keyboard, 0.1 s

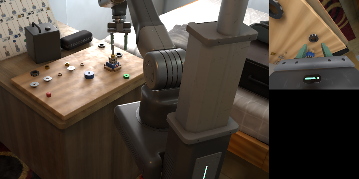R -31 727 1451, 5 90 -43, 99 0 11, 52. Base. Camera 797, 3 55 83, 100 -6 0

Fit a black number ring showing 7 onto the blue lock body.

-
